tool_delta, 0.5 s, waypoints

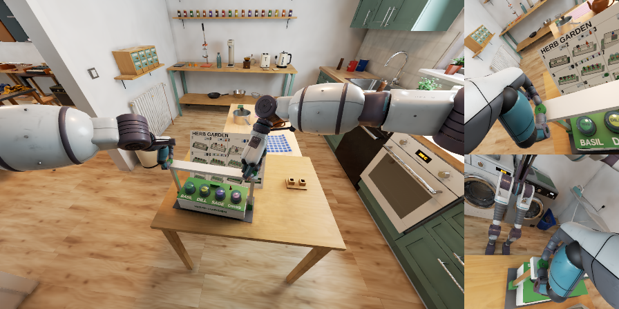R 81 458 415, 2 100 0, -61 1 -79, 8, tips 24 37 132, 26 76 135, 9 55 79. L -270 459 482, -2 100 -2, 10 -2 -99, 9, tips 24 -37 133, 26 -77 135, 9 -56 79. Base. Camera 714, 0 65 76, 100 0 0

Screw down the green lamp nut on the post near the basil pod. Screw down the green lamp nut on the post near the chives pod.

R499497500498499581492t501508497i501492497m500499501 L502497500502501581491t501493497i501508497m500500500 B501500500
